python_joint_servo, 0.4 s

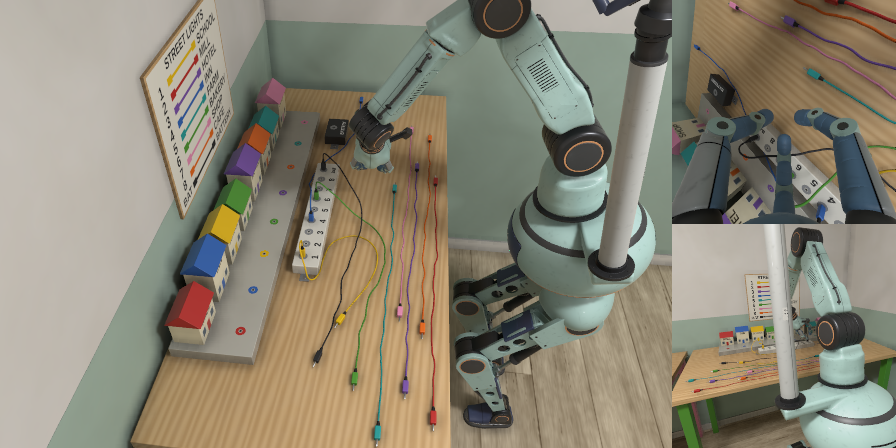R joints -7 20 116 -50 51 -43, 409 -93 889, 1 -58 -82, 4 82 -58, 29, tips 0 -23 147, 19 11 147, -19 11 146. Torso joints 211. Base. Camera 329 1078 1790, 11 -71 -69, -99 -13 -2
arm.servo_j([-0.121, 0.348, 2.022, -0.873, 0.883, -0.745])
arm.gripper.move(0.029)
arm.move_thumb(0.000, -0.023, 0.147)
arm.move_index(0.019, 0.011, 0.147)
arm.move_middle(-0.019, 0.011, 0.146)
torso.move(0.211)
base.move(0.000, 0.000, 0.000)

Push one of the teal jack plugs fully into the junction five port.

arm.servo_j([-0.358, 0.513, 2.173, -1.121, 1.095, -0.280])
